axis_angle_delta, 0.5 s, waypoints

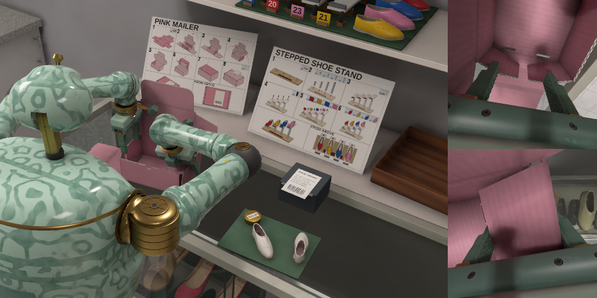R 538 -51 41, 39 -7 -92, 5 -99 10, 75. L 522 134 90, 1 -1 -100, -100 -5 -1, 66. Base. Camera -618 -700 1105, 73 33 -60, 42 -91 2

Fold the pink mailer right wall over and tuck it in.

right position: 0.5 -0.6 -0.6; rotation: -0.80 0.17 -0.58 2.3; gripper: 6.6
left position: 0.1 0.0 -1.1; rotation: 0.35 0.90 0.27 0.7; gripper: 6.7
base: 0.0 0.0 -0.1
